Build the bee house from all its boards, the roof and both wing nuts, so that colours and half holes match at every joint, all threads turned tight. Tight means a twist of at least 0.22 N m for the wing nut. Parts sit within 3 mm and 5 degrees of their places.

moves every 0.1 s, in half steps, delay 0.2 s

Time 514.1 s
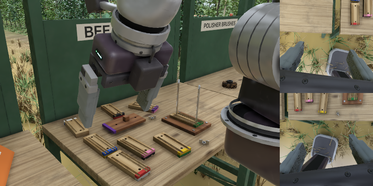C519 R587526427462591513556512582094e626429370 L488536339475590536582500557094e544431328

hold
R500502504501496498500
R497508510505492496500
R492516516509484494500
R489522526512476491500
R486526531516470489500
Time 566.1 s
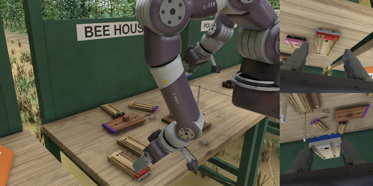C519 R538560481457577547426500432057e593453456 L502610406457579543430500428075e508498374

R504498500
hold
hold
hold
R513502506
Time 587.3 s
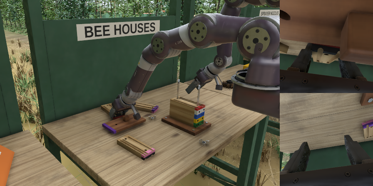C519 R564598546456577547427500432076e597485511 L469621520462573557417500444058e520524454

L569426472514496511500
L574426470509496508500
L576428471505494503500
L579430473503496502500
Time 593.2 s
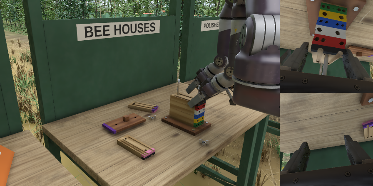C519 R565598546456577547427500432076e597485511 L558595492455575549427500432076e584483460

hold
hold
hold
L501480498
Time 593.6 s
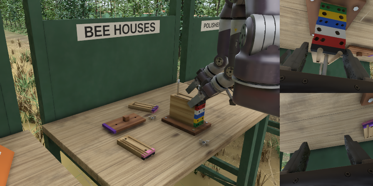C519 R565598546456577547427500432076e597485511 L558595492455574549427500432076e584483460

L501462494498502499500
L506452478494506494500
L506450459491508492500
L496456434489506491500
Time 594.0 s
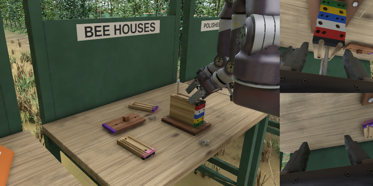C519 R565598546456577547427500432076e597485511 L558590491456576548426500433076e584479458

L480470418491504492500
L454490418492502493500
L430508427493500496500
L419522437495498497500
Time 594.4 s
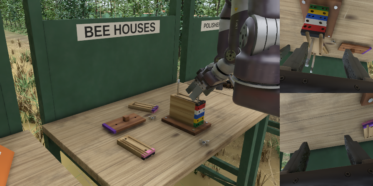C519 R565598546456577547427500432076e597485511 L556582476463581545423500436076e579466449

L419530444497498498500
L420538447497498498500
L421542445497498498500
L423544442497498498500
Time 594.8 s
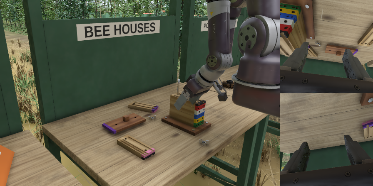C519 R564598546456577547427500432076e597485511 L538587464466584542423500436076e559469446

L427546439
L432548435497496501500
L437548431497494501500
L443548428501494503500e419556425
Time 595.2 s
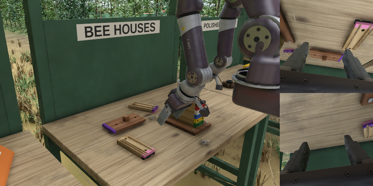C519 R564598546456577547427500432076e597485511 L521597452467585540424501435076e535479438

Re495500504 L449546429504494505500e430558420
L463534442505492508500e451550430
L477520460506492509500
L489510479504494505500
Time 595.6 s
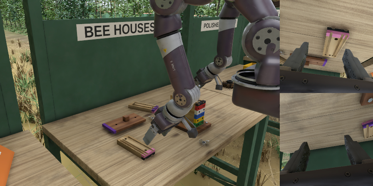C519 R564598545456577547427500432076e597485511 L509608437464584540426501432076e517491421

hold
hold
hold
hold
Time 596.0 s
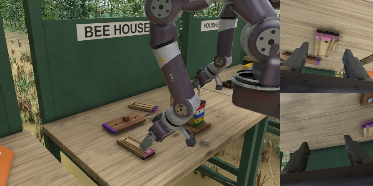C519 R564598546456577547427500432076e597485511 L507610433460582541429501430076e513496413

hold
L495514504
L491532511
L485544517
L480548521499502502500
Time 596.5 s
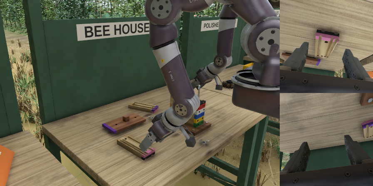C519 R564598545456577547427500432076e597485511 L506611434460582541429500430076e513497414

L484536518
L490520513500500500500
L495508504
hold
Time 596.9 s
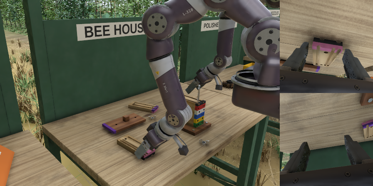C519 R564598546456577547427500432076e597485511 L503621438460582541428500431076e512506419

hold
L503498499500500500460
L502498501500500500460
L502498501500500500460
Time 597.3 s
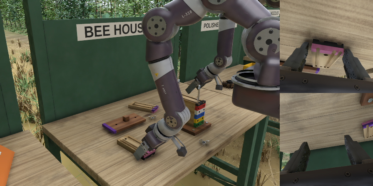C519 R564598546456577547427500432076e597485511 L502622439460582541428500430076e511508419

L501498498500500500490
L501498498500500500490
L501498498500500500490
hold
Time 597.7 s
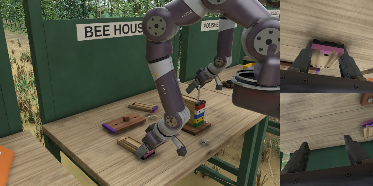C519 R564598546456577547427500432076e597485511 L502622439460582541428500430057e511507419

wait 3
L503480502
L509462508502500501500
L528448524
L545438541
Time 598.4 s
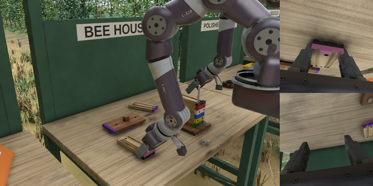C519 R564598546456577547427500432076e597485511 L502621439460582541428500430057e512506419

L555432552501502503500
L557430556
L557430553
L557428553503502499500
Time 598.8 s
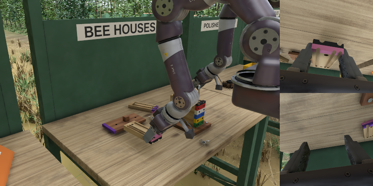C519 R564598546456577547427500432076e597485511 L510608447459582541428499430057e521494430

L558428551
L558430551
L559430553502502501500
L559432553
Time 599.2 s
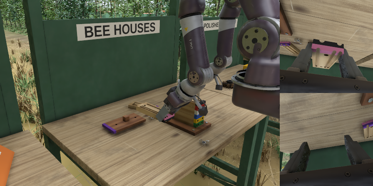C519 R564598546456577547427500432076e597485511 L522593458459581542428500431057e540477442

L561434554
L563436555500504500500
L566444557
L569452560501502498500
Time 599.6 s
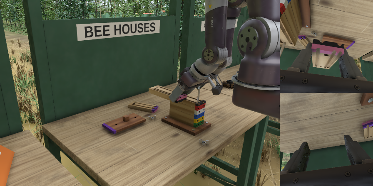C519 R565598546456577547427500432076e597485511 L535578469459581542427499431057e560462442

L572466563
L572480563501502498500
L559494550499502497500
L540504531
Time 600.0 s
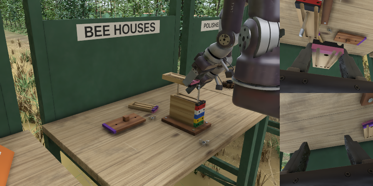C519 R565598546456577547427500432076e597485511 L550568482460581543427499432057e573454441

L519504514
hold
hold
hold
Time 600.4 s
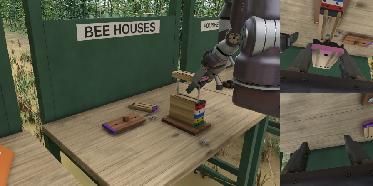C519 R565598546456577547427500432076e597485511 L559568490461582542426500433057e579455444

hold
hold
L499508497
L498518499
L500520500
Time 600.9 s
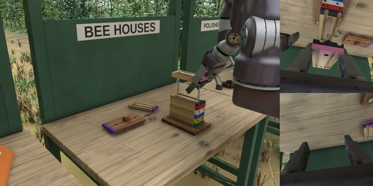C519 R565598546456577547427500432076e597485511 L559568490461582543426500433057e579455444

L501518498
L499518497
L494520499500498500500
L495514497
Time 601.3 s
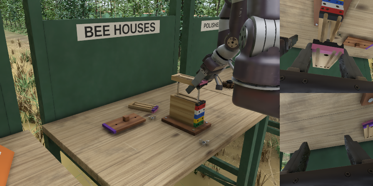C519 R565598546456577547427500432076e597485511 L559572490461582543426500433057e580458447

L496510500
L500506500
L503502499500500500500
L507502497
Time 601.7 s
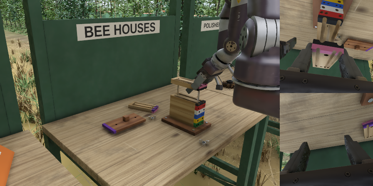C519 R565598546456577547427500432076e597485511 L559576490461582542426500433057e579461449

L508504498500502500500
L505504499
L501502498
hold
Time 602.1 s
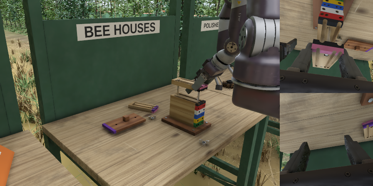C519 R564598546456577547427500432076e597485511 L560577490461582542426499433057e580462450

hold
hold
L497512501499500497500
L495530501
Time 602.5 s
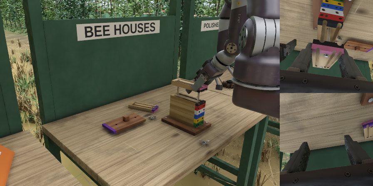C519 R565598546456577547427500432076e597485511 L560577490461582542426500433057e580462450

L496546502498500499500
L497554501
L497544501
L497528501501500498519
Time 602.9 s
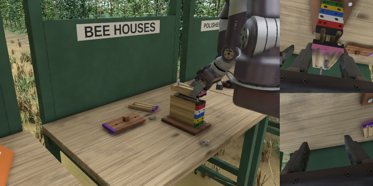C519 R565598546456576547427500432076e597485511 L559585490462583541426499433057e579468454

L499510502
hold
hold
L500498496
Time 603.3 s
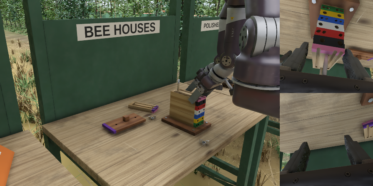C519 R565598546456577547427500432076e597485511 L559590491463583541426500433076e579474457

hold
hold
hold
L507484492
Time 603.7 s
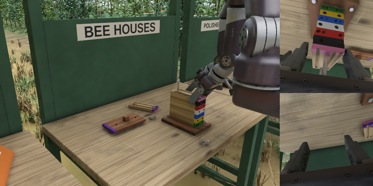C519 R565598546456577547427500432076e597485511 L559590491463583541426500433076e579474457

L513468482
L514456466501502503500
L508448453502502504500
L483450440504502505500
L453458434504502505500
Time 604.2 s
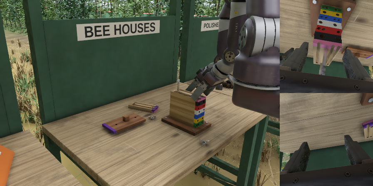C519 R565598546456577547427500432076e597485511 L561585487463583542426500433076e581468453

L431462444505500503500
L417462459503498502500
L413462470502496504500
L411462476
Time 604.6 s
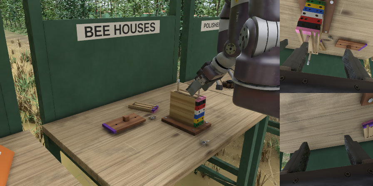C519 R565598546456577547427500432076e597485511 L552575475461580545425501434076e575459443

L412462479502498504500
L416466477504498505500
L435474477503498507500
L458480481503498507500
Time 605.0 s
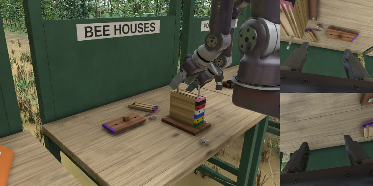C519 R565598546456577547427500432076e597485511 L533567470460579546425501433076e560453432

L481488489
L494496494
hold
hold
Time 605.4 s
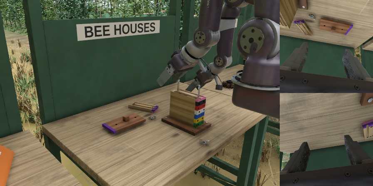C519 R564598546456577547427500432076e597485511 L523562467457577548426500433076e556451426

B500499499
B499491494
L503498499 B497476485
B496462475
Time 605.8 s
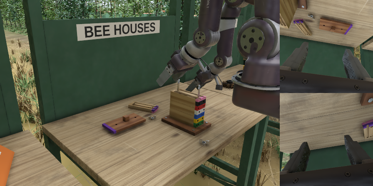C519 R565598546456577547427500432076e597485511 L523563467457577547426500433076e556451427

B495453469
B494449467
B494453470
B496465477
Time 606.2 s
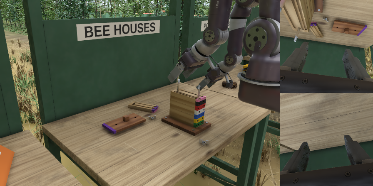C519 R585598558459577550422500437076e616485522 L538563482460577550422500438076e569451440

B498481487
hold
hold
hold
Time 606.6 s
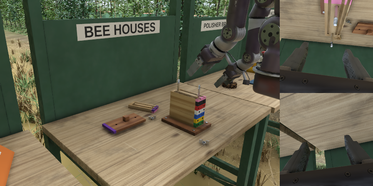C519 R610598570462576552418499442076e635485530 L558562497463577553418499443076e583451452

hold
hold
hold
hold
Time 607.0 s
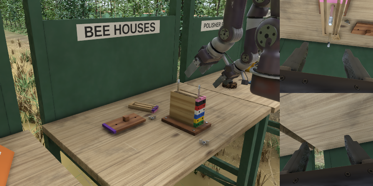C519 R607598568463577553418500442076e635485530 L555563496464577553418500443076e583451452

hold
L487514502
L478530510498496499500
L462544528497490498500
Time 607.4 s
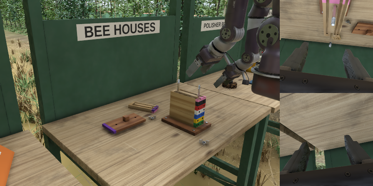C519 R608598569463577552418500442076e635485530 L556563496463577553418500443076e583451452

L446550547498486496500
L439546559496482495500
L438538568496480495500
L440532571494478494500
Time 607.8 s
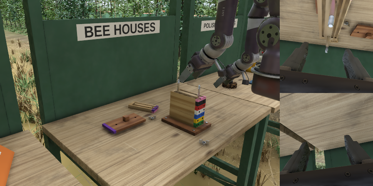C519 R608598569463577552418500442076e635485530 L548572503462578549421500438076e576459462

L439532573494474494500
L438534570494474494500
L439540566494474494500
L439546561495474492500
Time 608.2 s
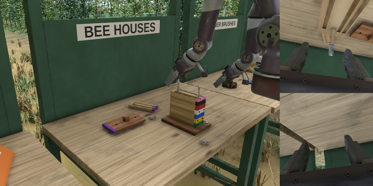C519 R608598569463577553418500442076e635485530 L534580519458582538433500426076e570469473

L440552557497476493500
L438560549499478495500
L440568541498480496500
L443570533502486501500
